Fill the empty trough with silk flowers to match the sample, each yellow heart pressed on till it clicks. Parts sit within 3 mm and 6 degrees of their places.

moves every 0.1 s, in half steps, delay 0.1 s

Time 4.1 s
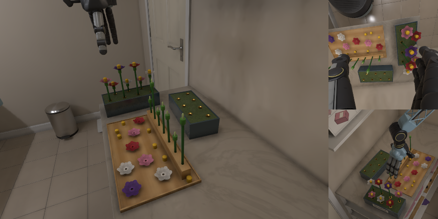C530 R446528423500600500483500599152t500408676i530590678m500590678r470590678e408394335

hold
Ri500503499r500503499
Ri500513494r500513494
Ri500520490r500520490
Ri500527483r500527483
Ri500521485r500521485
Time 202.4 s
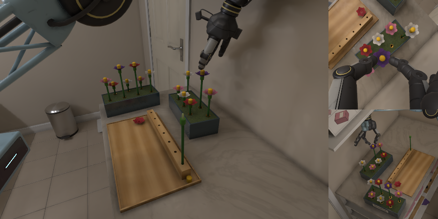C530 R541548418467592521548498588025t500475676i530624657m500523678r470625657e474488330

R525506457507504510500
R532522440509508513500
R530530425509508513500
R519536412504508507500
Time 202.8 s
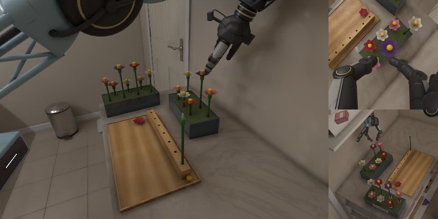C530 R546552406460588527552497585025t500475676i530624657m500523678r470625657e479491321

R503536409499510502500
R480526415494508492500e473432413
R463516425490506483500e453412424
R451508432486504477500e440406433
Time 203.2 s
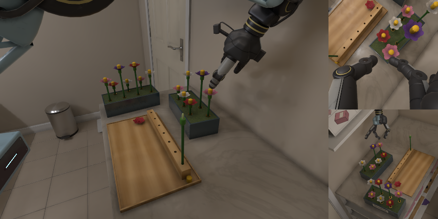C530 R543558388466590527557497582025t500475676i530624657m500523678r470625657e474477303

R445504439482502476500e438416434
R444500440480500474500e429416449
R444494440479500471500e415412472
R446486443480498469500t500498500m500502500
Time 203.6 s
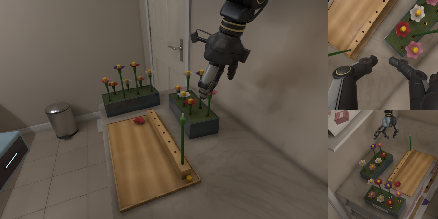C530 R532559374485598514558497582025t500475676i530624657m500523678r470625657e458458292

R453478445480494469500
R461472447479492471500
R460470451479492471500
R459472455479492471500
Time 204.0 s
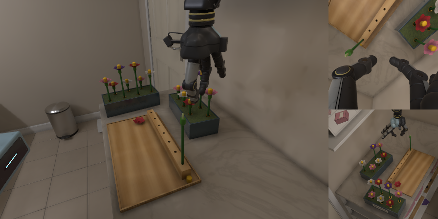C530 R523554363508600500553496585029t500473676i530624657m500525678r470625657e436442293

R459476455482492470500
R461482456482490470500
R463492454483490470500
R468502460485490473500
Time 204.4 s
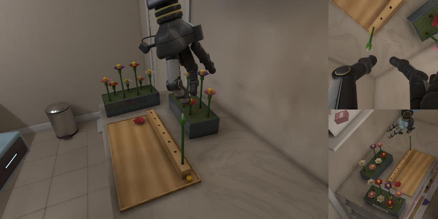C530 R515550353530595488546496589029t500473676i530624657m500525678r470625657e414431296

R474512468486492475500
R480514476489494480500
R487514486492494485500
R494510492494496490500
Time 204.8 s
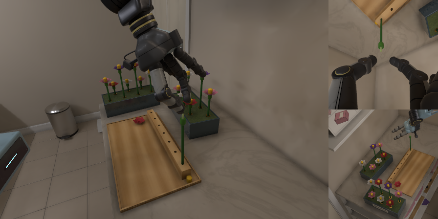C530 R511552347545588483540497591029t500473676i530624657m500525678r470625657e404428298

hold
hold
hold
hold
R498514499
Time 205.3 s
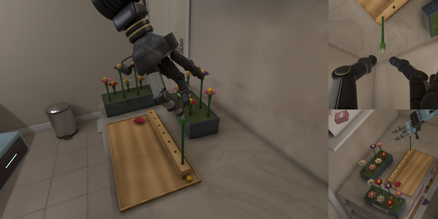C530 R511553347547587482540497592029t500473676i530624657m500525678r470625657e403428299

R499526498
R501538498
R500540500
R499538502
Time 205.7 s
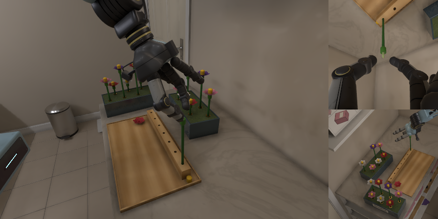C530 R510559347547587482540497592029t500473676i530624657m500525678r470625657e408430299

R500530500t500501500m500497500
R500518500t500505500m500494500
R500506500t500508500m500491500
Rt500510500m500494499
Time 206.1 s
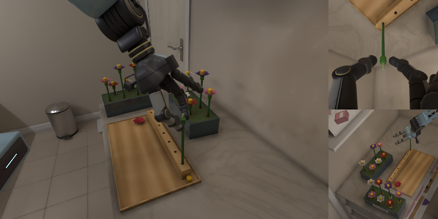C530 R511564347547587482540497592023t500475676i530624657m500521678r470625657e411431300

Rt500505500m500494499
Rt500505500m500496500
Rt500503498i500499502m500492497r500498502
R500498500t500509496i500496504m500484493r500493506
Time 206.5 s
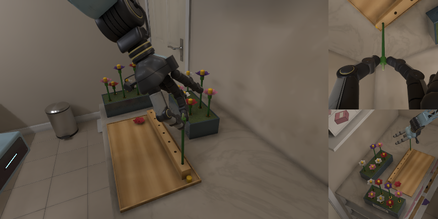C530 R510564347547587482540497592013t500481676i530624657m500517679r470625657e411431300

R500484500t500513494i500493506m500478489r500493506
R500466500i500493506m500479491r500492506
R498448499t500513495i500492506r500492506
R499438502i500492506r500492506
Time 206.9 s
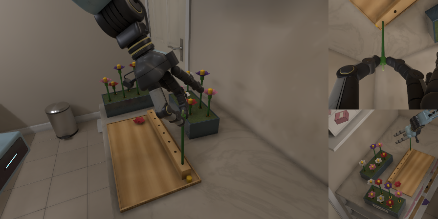C530 R510559347547587483540497592010t500482675i530618663m500515677r470616664e406429299

R500436508i500492506r500492505
R502440523i500492505r500492505
R504454553i500492505r500492505
R504466582500498500500i500493504r500492505e533508509
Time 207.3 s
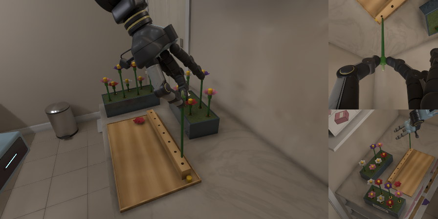C530 R511546350547587483540497592010t500482675i530607670m500515678r470606671e402428300

R504468595501496498500i500493504r500493504e542512512
R504464595499496498500
R502462596499496498500
R501462598i500497501
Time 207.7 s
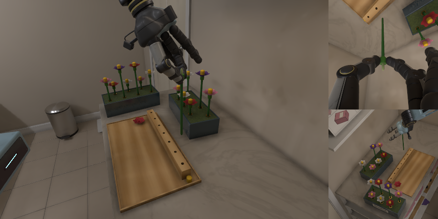C530 R511539370548586483537497593010t500482675i530600674m500515678r470599675e411431303

R502462596501496498500
R504464595499496496500i500497501r500499500
R508468598499496496500i500497501
R509472598499496496500
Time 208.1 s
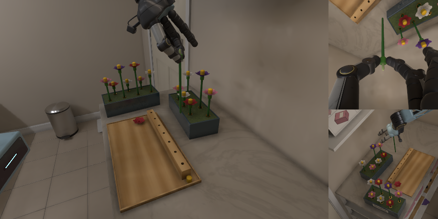C530 R512530392550585484535497593010t500482675i530597675m500515678r470598675e420435312

R514474598499494496500r500497501
R518478599500494494500e551538556
R522484598498496493500
R526494597498496493500
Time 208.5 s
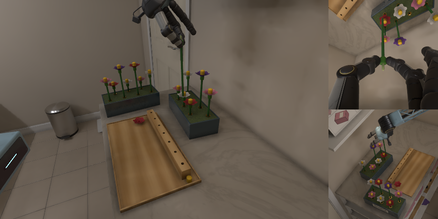C530 R516525413553583484532497595010t500482675i530595676m500515678r470595676e431443324

R530512592498496491500
R533532580498498491500
R538556563
R539572544502502501500e545554546
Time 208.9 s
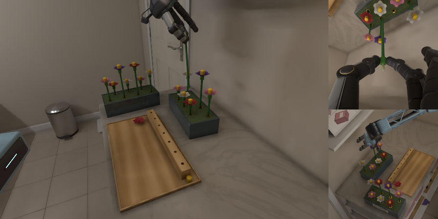C530 R523529432556581484531498595010t500482675i530595676m500515678r470595676e440455340

R540568526504506507500e547554532
R538554513507510512500e543548523
R529534508507508512500e534536514
R520516504506506508500e521522506
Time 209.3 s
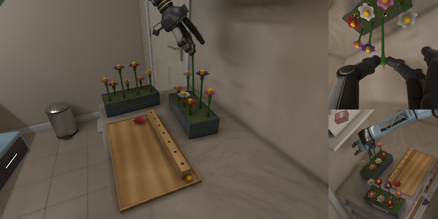C530 R531543438550585483537498593010t500482675i530595676m500515678r470595676e449466346

R508504500
R502500501
R500498500500498500500
hold
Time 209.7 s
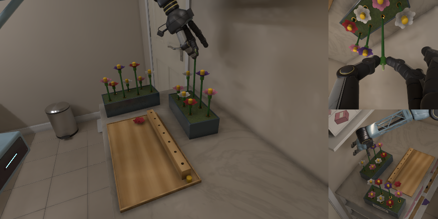C530 R532544438548586484538497592010t500482675i530595676m500515678r470595676e450467346

hold
hold
hold
R501506498502500501500
R503514497
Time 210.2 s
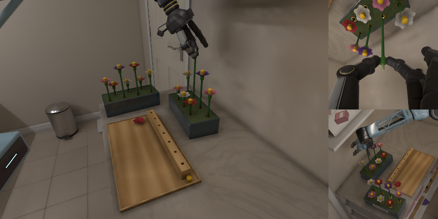C530 R532544438548586484538497593010t500482675i530595676m500515678r470595676e450467346

R503520497502502501500
R502526499
R501536498
R501548498
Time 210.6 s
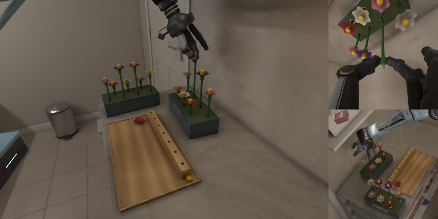C530 R533549438547587484538496592010t500482675i530595676m500515678r470595676e451468346

R500554500
R500554500t500510496m500484494
R498544499t500503499m500495498e512514501
R498532499t500501500m500499500
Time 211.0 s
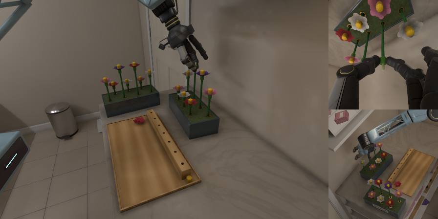C530 R533560438547587484539496592010t500482675i530595676m500515678r470595676e454471347

R500516500t500501500m500499500
Rt500501500
hold
hold
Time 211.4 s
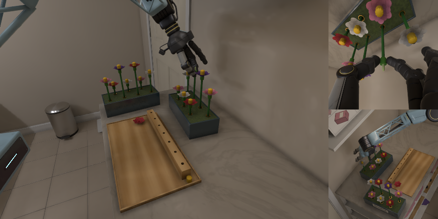C530 R533563438547587484538496592013t500481676i530595676m500517678r470595676e454472347

Rt500498499m500501499
Rt500495499m500503499
Rt500495499m500504499
Ri500502499r500502499
Rt500499500i500515492m500502500r500515492
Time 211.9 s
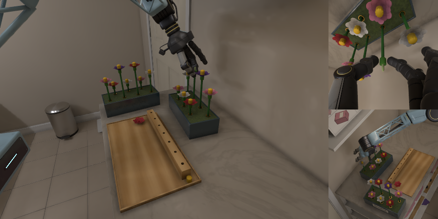C530 R533563438547587484538496592021t500476675i530595676m500520677r470595676e454472347

Rt500500501i500517491r500520489
R501492498t500497501i500516490m500503501r500520488
R501478498i500515489r500515489
R496468501i500513490r500510492
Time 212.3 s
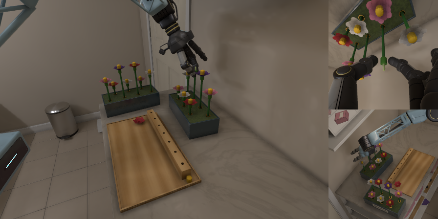C530 R533561438547587484538496592025t500475676i530615664m500523678r470619662e454471347

R490468506m500502500
R478476510500498500500t500497500m500504500r500505496
R462488516499498502500t500494500m500507500
R445504520t500491500i500501499m500509500
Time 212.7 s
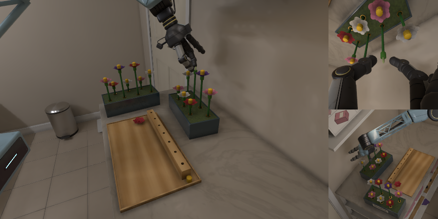C530 R528556440547587485538496593032t500471676i530624658m500527678r470623658e451468347

R429520515501498504500t500489500m500510500e485486502
R423526495t500488500m500511500r500502498e485476485
R421524463501502504500
R419530450502502509500
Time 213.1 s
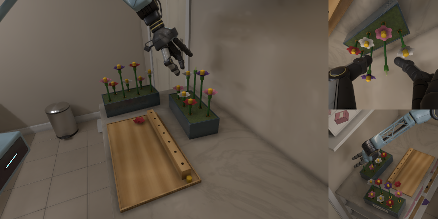C530 R512562439545588486537496593057t500459676i530624657m500539678r470623659e447463345

R417540456501504511500
R420552459501506511500
R422558459503508511500e494484477
R425558456505508512500e500488477
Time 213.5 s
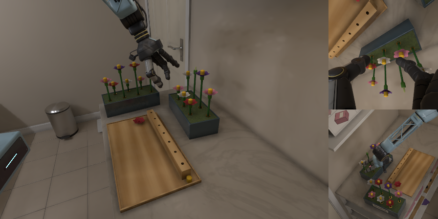C530 R494572429539591486541497591060t500457676i530624657m500541678r470623659e443457339

R427562458504510514500
R429566465504510514500
R429568472504510514500
R435566479503508511500
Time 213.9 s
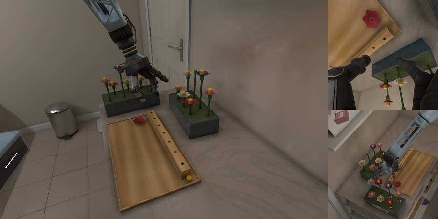C530 R478586422530595487547497588060t500457676i530624657m500541678r470623659e442455337

R443560490503506511500
R454546500502506509500e514516510
R468532501502504507500
R482518503
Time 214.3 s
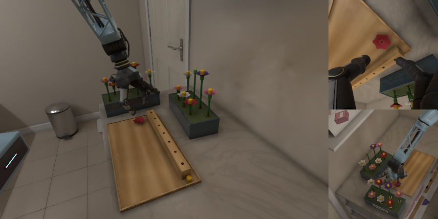C530 R468597421524596487551499586060t500457676i530624657m500541678r470623659e444458339

R493506502
R498500499
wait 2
R500514500500502500500
R499532498
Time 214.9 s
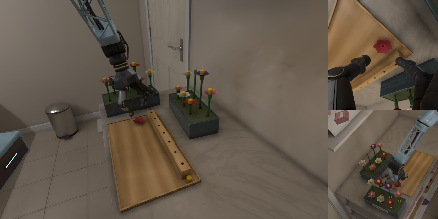C530 R467598421523597488551499586060t500457676i530624657m500541678r470623659e445459340

R498546499
R498548499
R500542500
R502534501t500502500m500498500r500502498
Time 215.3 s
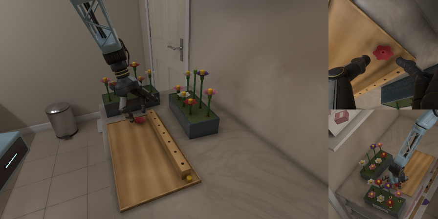C530 R467608421523597487552499585060t500457676i530624657m500541678r470623659e447463345

R500520500t500505500m500495500e511514505
R501508498t500508500m500491500
Rt500505500m500495500
R500502500t500505500m500495500
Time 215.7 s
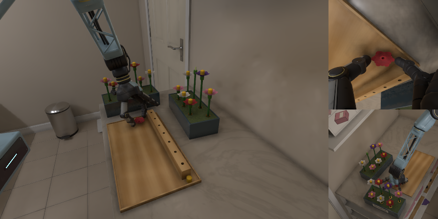C530 R467611421523597487552499585051t500461676i530624657m500535678r470622660e449465346

Rt500502500i500499501m500496499r500502498
Rt500505499i500494505m500492498r500499501
R500500500i500493506r500495504
R500486500t500506499i500492506r500494505
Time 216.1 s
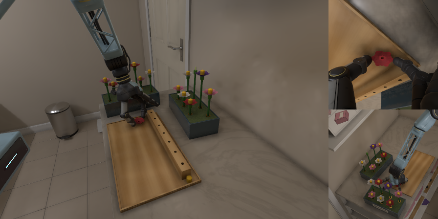C530 R467611421523597487552499585048t500461676i530620661m500533678r470619662e449465345

R499466498t500506499i500492506r500493505
R499446487t500506499i500492506r500494504
R500434477i500492505m500493499r500495503
R507420469499504498500i500492505r500494504
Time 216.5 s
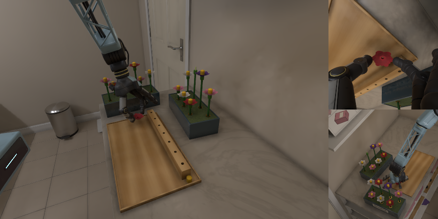C530 R467601418523597488552499586047t500463676i530610668m500533678r470611668e445458340

R516410467i500492505r500493504e469452449
R536412483495504495500i500493504r500494504e482468462
R559422506493506494500
R572438531493506494500t500506499r500496502
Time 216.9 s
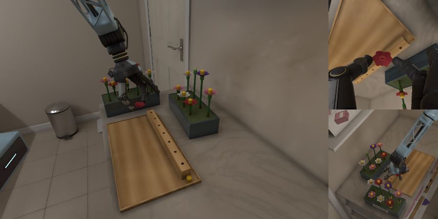C530 R474582415526595485555498584046t500463676i530601673m500532678r470605672e440451332

R581448544494506492500m500493499r500498501
R585450545494506492500
R583446544494506492500r500498500
R581442538494506490500e518530530
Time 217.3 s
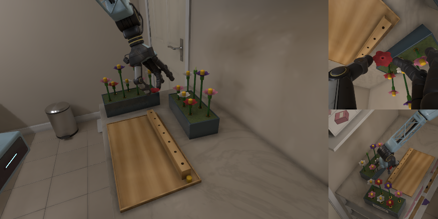C530 R492571424529593479558500581045t500464676i530601673m500532678r470602673e443456338

R581438536494506490500
R581440536496506493500
R580440539496506493500
R585444537494508490500
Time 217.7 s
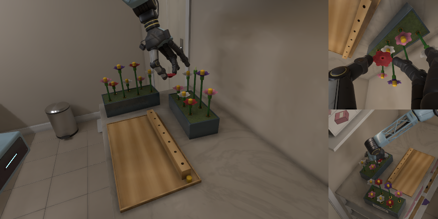C530 R510557432533591474562500578045t500464676i530601673m500532678r470600673e447463345

R589452531494508490500
R593464522497506495500t500506499m500492498r500500501e527558543
R593474510501506498500e535558531
R576490497507506504500
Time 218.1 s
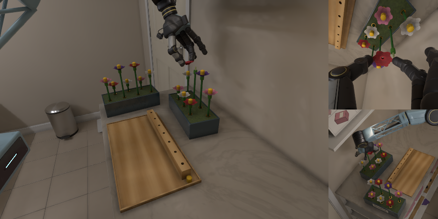C530 R529549437533590471567500574044t500464676i530601673m500532678r470601674e453476355

R553500490512504510500
R532504488512502510500
R517506492509500507500
hold
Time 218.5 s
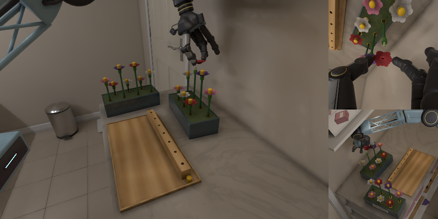C530 R537549435526594477568499573044t500465676i530601673m500532678r470600674e458480353

R500500500502500501500
hold
R501500498
R498500499
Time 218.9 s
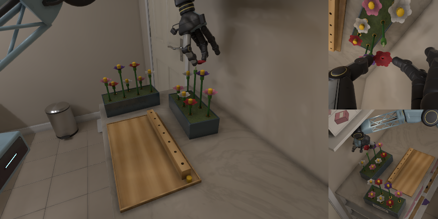C530 R537549435526594478568498573044t500465676i530601673m500532678r470600674e458480352

R491506510
R484512520
R484512520
R488510513
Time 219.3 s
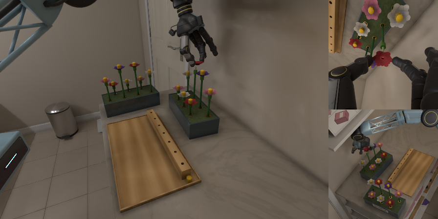C530 R535551438526594477569498573044t500465676i530601673m500531678r470600674e457480354

R495510505
R498512501499500502500
R500516500
R501518498t500504499m500494499
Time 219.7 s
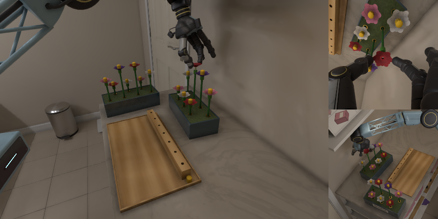C530 R534554439525594477569499573044t500465676i530601673m500531678r470600674e457482355

R499516498t500501500m500498500
R498512499t500499500m500501500
R500508500t500499500m500499500
Rt500501500m500499500
